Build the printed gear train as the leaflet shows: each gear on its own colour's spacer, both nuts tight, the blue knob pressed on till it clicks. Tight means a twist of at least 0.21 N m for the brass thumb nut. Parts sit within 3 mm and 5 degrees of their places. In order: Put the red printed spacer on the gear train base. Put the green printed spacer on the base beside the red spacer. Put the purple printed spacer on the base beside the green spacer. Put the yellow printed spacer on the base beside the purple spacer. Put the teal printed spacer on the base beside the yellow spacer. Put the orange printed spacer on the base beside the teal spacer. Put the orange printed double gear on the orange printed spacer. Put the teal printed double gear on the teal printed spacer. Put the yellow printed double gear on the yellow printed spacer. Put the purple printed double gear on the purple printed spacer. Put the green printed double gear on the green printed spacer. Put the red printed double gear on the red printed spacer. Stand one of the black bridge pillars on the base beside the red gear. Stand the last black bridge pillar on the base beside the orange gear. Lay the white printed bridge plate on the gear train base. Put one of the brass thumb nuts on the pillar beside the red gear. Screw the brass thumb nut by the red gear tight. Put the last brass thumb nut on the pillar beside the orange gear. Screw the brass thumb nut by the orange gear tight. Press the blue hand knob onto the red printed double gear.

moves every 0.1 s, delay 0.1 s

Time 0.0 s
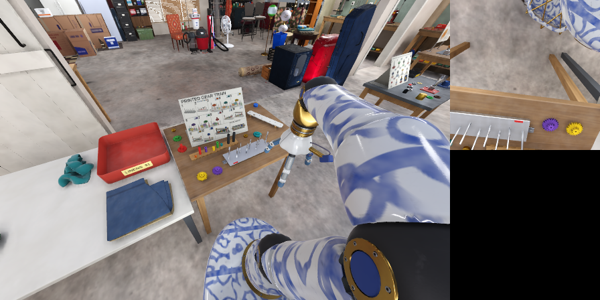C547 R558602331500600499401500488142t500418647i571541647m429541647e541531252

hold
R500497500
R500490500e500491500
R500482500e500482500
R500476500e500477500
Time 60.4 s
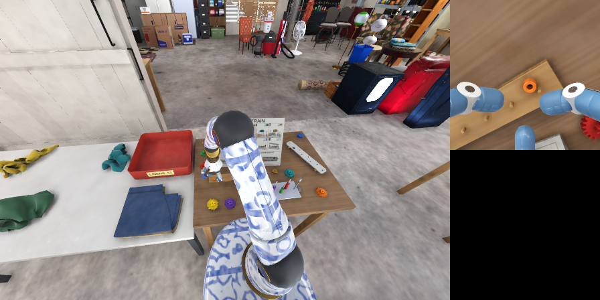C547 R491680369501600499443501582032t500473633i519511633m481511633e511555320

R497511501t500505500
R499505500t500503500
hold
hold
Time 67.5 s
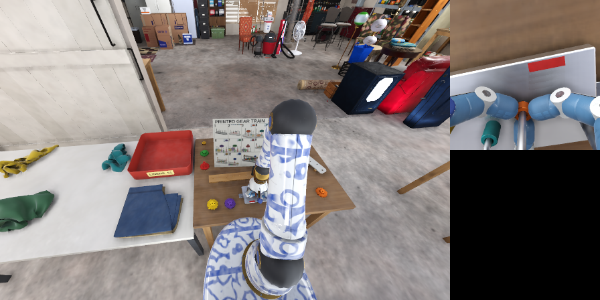C547 R547688346501600499418501558010t500485632i511506632m490505632e543549320

hold
hold
Rt500502498i497498498m503498498
R500499500t500501500i499500500m501500500
R500498500t500499500i501501500m499500500
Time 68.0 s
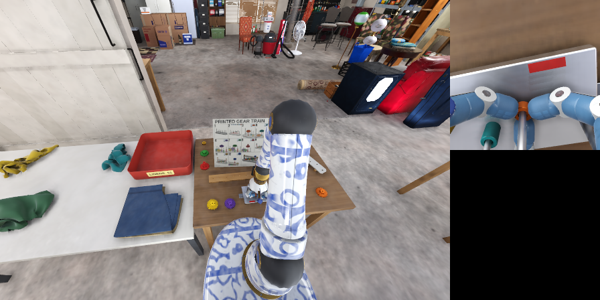C547 R547689346501600499418501558011t500484632i511506632m490505632e543549320

R500497500t500498500i501501500m499501500
R500494500500499500500t500498499i502501499m498501499
R500490500500498500500t500497499i502501499m498501499
R500485500500498500500t500492500i508505500m491506500
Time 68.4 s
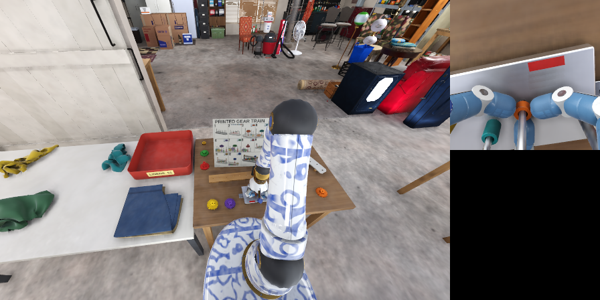C547 R547687346501600499418501557014t500482632i513507632m488506633e543548319

R500480500500498500500t500489501i511507501m488507500
R500474500500498500500t500493501e494485478
R500470500500498500500m494504500
R500464500500497500500t500499500
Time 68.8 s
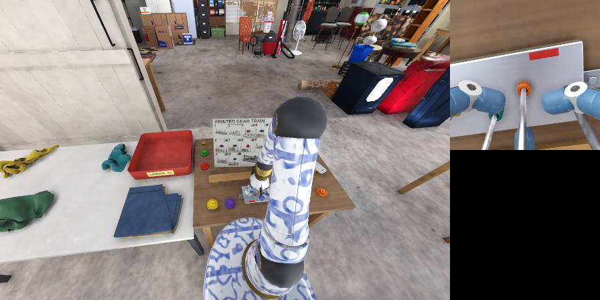C547 R547679346501600500416501555037t500472632i522513633m478512632e541543311

R504461500
R519464501499498500500
R535472502499498500500
R551485503499498500500
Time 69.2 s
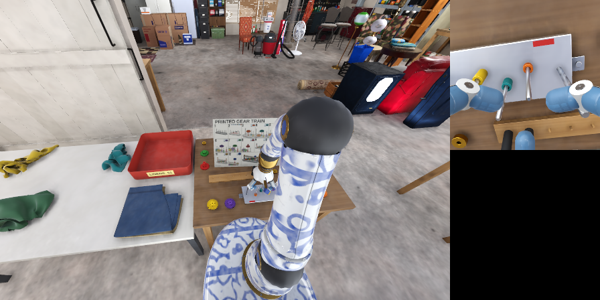C547 R550663346501600500414501552041t500471632i524514633m475514632e542536298

R560495503500498500500
R564500503500497500500
R564500503
R565500503500498499500
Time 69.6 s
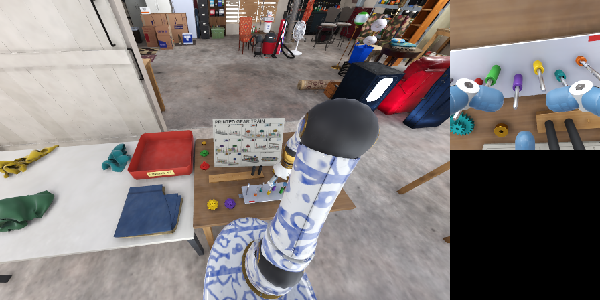C547 R574660348499600500413500549041t500471632i524514633m475514632e550537299

R565500503500498499500
R565501503500498499500
R564502503500498499500
R563508503500498499500
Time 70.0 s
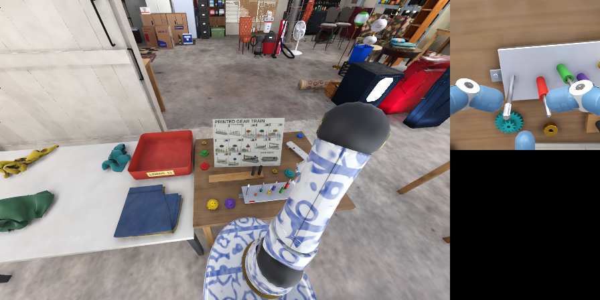C547 R601659349499600499411499546041t500471632i524514633m475515632e562542304

R560516503500498499500
R554529503501498499500
R547539503501498498500
R535542502501498498500e528534517
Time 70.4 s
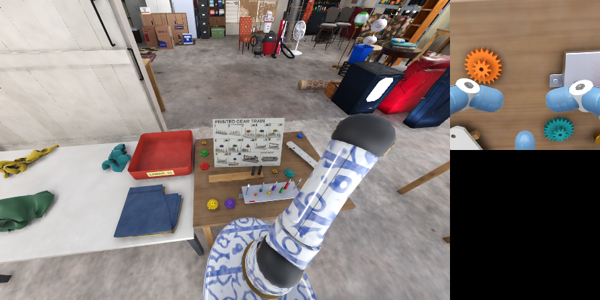C547 R626666350499600499410499543041t500471632i524514633m475515632e578553311

R525539502501498499500
R517530501500498499500
R511521501500498499500
R505511501
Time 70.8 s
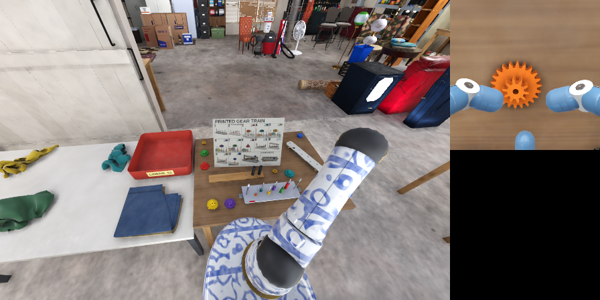C547 R638682351499600499408500540041t500471632i524514633m475515632e588566317

hold
hold
R499500500
R499502500
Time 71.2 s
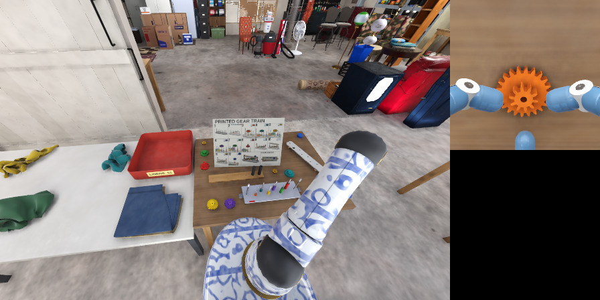C547 R640684351500600499408500539041t500471632i524514633m475515632e590568317

R500509501
R500515501
R500516501501500500500
R500513500
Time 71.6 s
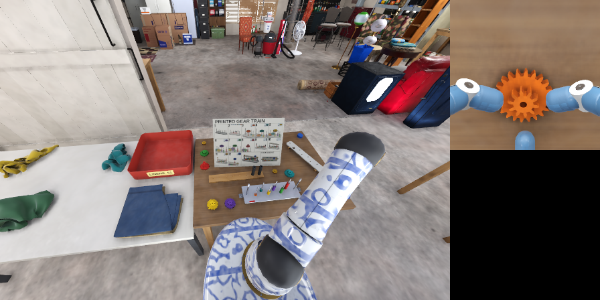C547 R640688352500600499408500539041t500471632i524514633m475515632e591570318

R500507500
hold
hold
hold
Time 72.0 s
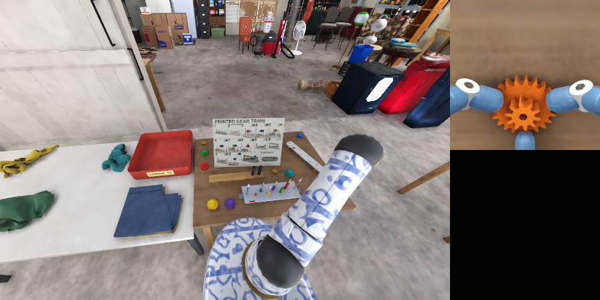C547 R640692352500600500408500539041t500471632i524514633m475515632e592572319

Rt500506500i496497500m504498500
hold
Rt500505500i496497500m504498500
Rt500503500i495498500m504497500
Rt500502500i495498500m504497500
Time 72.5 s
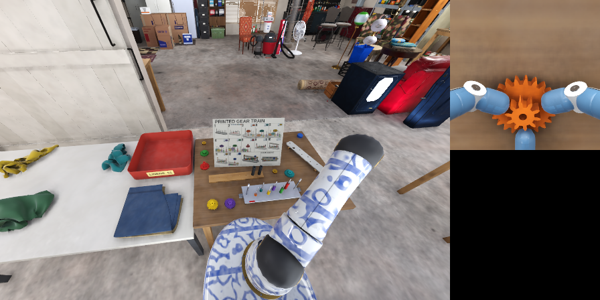C547 R640692352500600500408500539032t500477632i521511633m479513632e592572319

Rt500503500i495498500m504498500
Rt500501500i500500499m500501500
Rt500501498i496498497m504498497
Rt500504496i492495494m508495494
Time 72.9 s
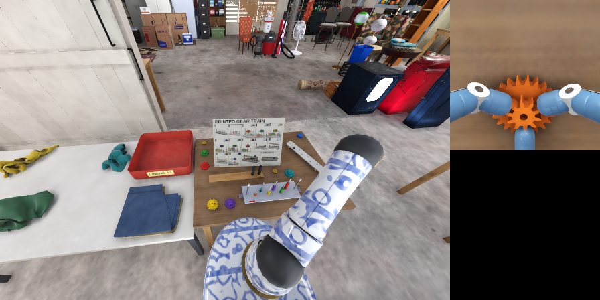C547 R640691352500600500408500539026t500479633i518510633m481511633e592572319

Rt500506496i489493493m511493493
Ri490494494m510495495
hold
hold
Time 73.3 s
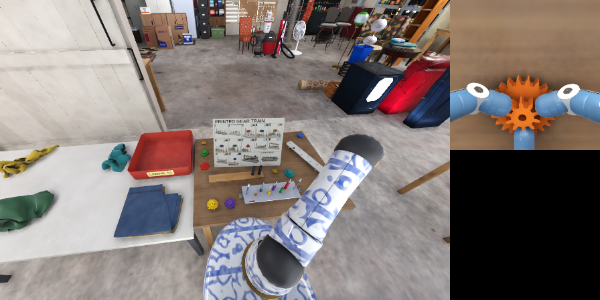C547 R640692352500600500408500539024t500479632i516509631m482510631e592572319

R500495500t500507496
R499490500
R495485500
R489482499
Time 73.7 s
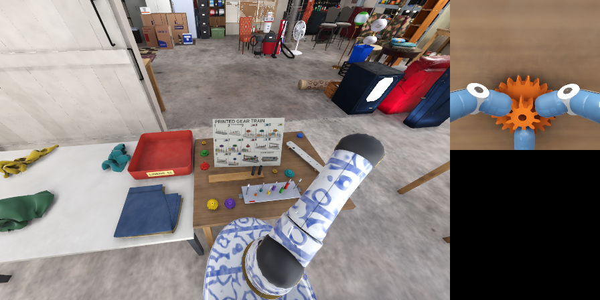C547 R640690352500600500408500539024t500479632i517509632m482510631e592570318

R483479499
R478476499
R473472499
R468469499
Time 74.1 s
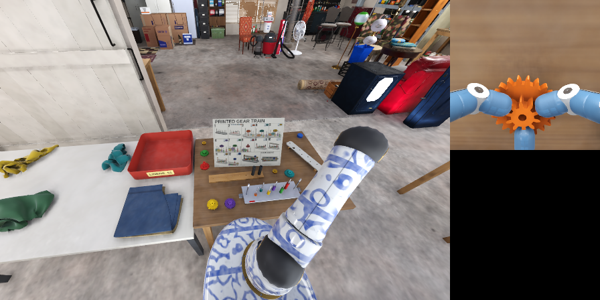C547 R633681351500600500408500539024t500479632i517509632m482510631e586562316

R464464498
R461461498
R456458498
R452455497
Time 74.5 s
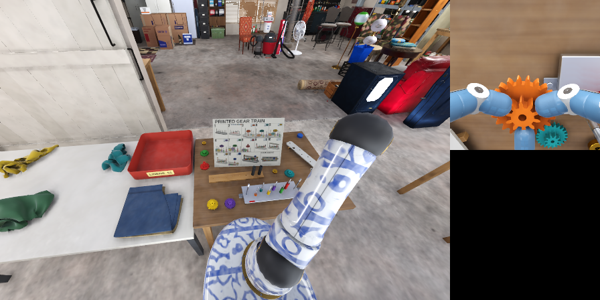C547 R618666350501600501408500539024t500479632i516509632m482510631e573549310

R448456497
R445460497
R441468497499499502500m508494495
R438476497
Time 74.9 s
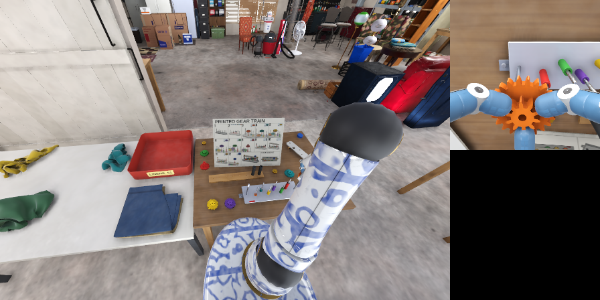C547 R597648349501600501408501539024t500479632i516509632m482510631e557537296

R436490497
R435505497
R438522498
R445533498i491496495m509495495
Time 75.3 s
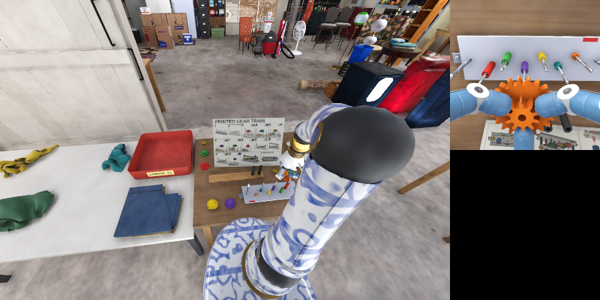C547 R570643347500600500408500539024t500479632i516509631m482509631e547532286

R456538498
R466537498
R477529499
R486520499
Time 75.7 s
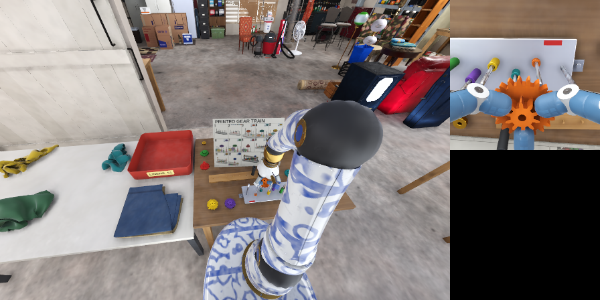C547 R551658346500600499408501538024t500479632i516509631m482509632e544534293

R492511499
hold
hold
hold
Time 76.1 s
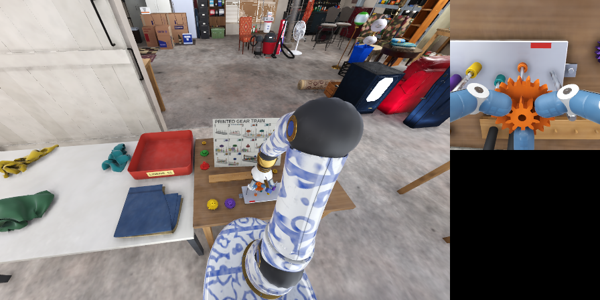C547 R547664346500600500408500538024t500479632i516509631m482509632e543536298

R500501500
R501503500499500498500
R501505500498500496500
R500505500498500496500
R500505500499500497500
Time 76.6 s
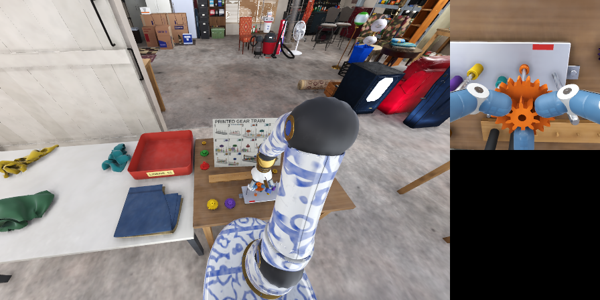C547 R547665346502600498408503538024t500479632i516509631m482509632e542536299

R500506499
R500506500
R500505500
R500504500
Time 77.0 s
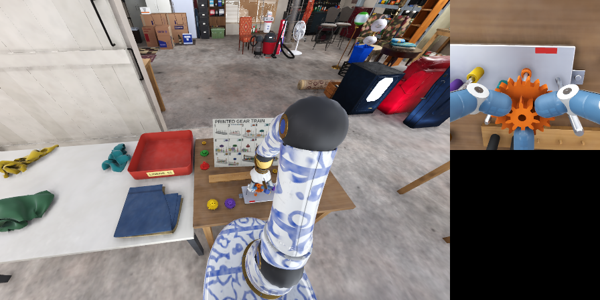C547 R547668346505600497408506538024t500479632i516509631m482509632e541538302

Rt500507495i492496496m509494495
hold
hold
R500508500
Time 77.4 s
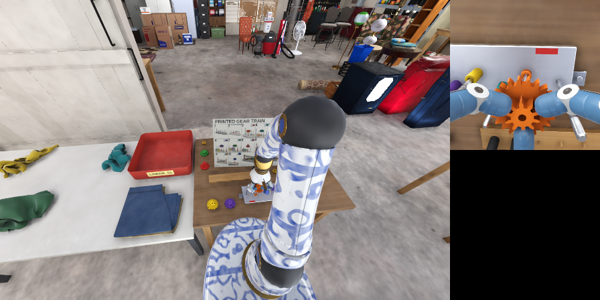C547 R547669346505600497408506538024t500479632i516509632m482509632e541538303

R500517500
R500525501
R500528500
R500526500
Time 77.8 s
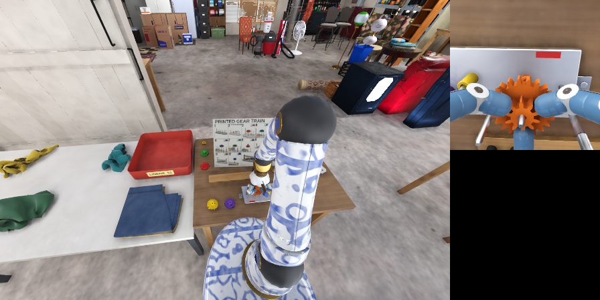C547 R547675346505600497408506538024t500479632i516509632m482509632e542541309

R500521500
R500515500
R500510500
hold
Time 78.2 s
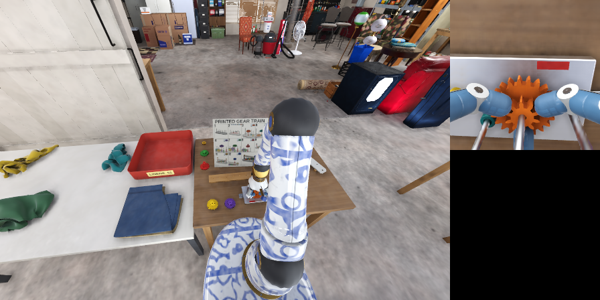C547 R547685346505600497408506538024t500479632i516509632m482509632e541546317

R500501500
hold
hold
R500499500t500506497i494497497m507496496
R500498500t500502499i498499499m502498499
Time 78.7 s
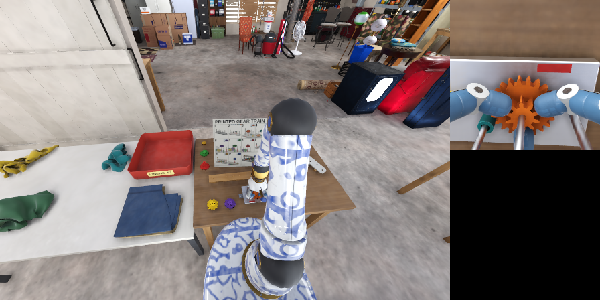C547 R547686346505600497408506538024t500479632i516509632m482509632e541547318

Rt500499500i501500500m499500500
R500498500t500499500i501501500m499501500
R500495500t500498500i501501500m499501500
R500490500t500497500i502501500m498501500
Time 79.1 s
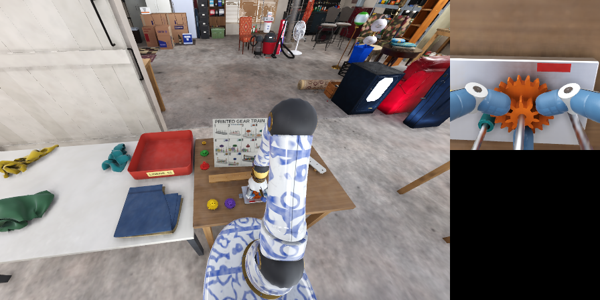C547 R547685346505600497408506538027t500478632i518509632m480510632e541547318

R500485500500500501500t500494500i506504500m495503500
R500481500i506504500m496503500
R500476500501500501500m497503500
R501471500i502502500
